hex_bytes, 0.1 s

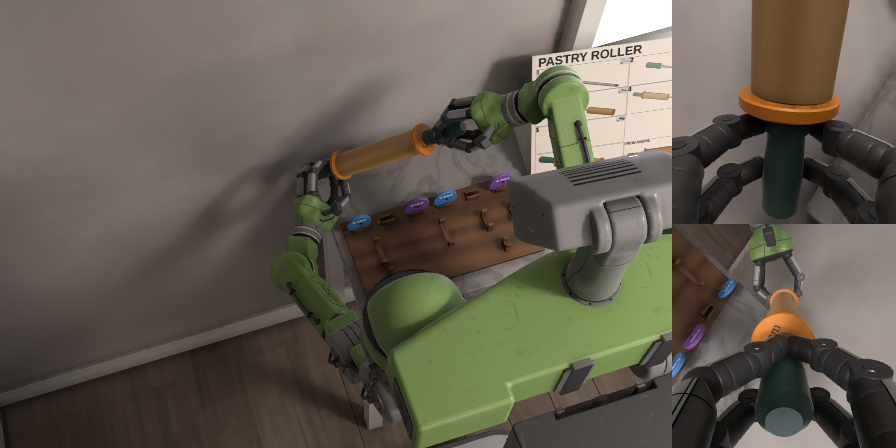R 163 1364 979, -70 68 20, -58 -71 40, 0, tips 20 -2 145, 18 7 146, -18 5 145, -18 -5 144. L -61 1581 1044, 27 0 96, 69 69 -20, 22, tips 18 21 146, 18 -18 145, -18 -19 146, -18 19 146. Base. Camera 1710, -3 87 50, 100 3 0

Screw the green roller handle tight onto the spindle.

8038038037FE7FCAB0FF7800800800800800800800800800800800800800800800800800800F0E800800800800800800800800800800800800800800800
